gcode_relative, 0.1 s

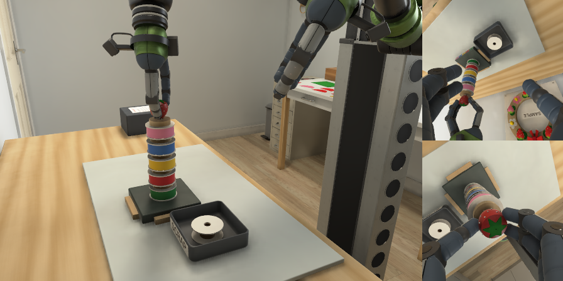R 632 131 228, -13 -26 -96, -40 -87 29, 27, tips 0 -24 145, 12 20 146, -12 20 146. L 502 352 299, 33 -29 -90, 65 76 0, 76, tips 0 47 145, 12 -46 147, -12 -46 147. Base. Camera 808 758 388, -39 -85 -34, -91 42 0

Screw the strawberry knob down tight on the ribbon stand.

T1 G91 G1 X-0.3 Y0.3 Z0.0 A-0.1 B0.1 C-3.8 S11.1
T2 G91 G1 X0.0 Y0.0 Z0.0 A0.0 B0.0 C0.0 S75.9
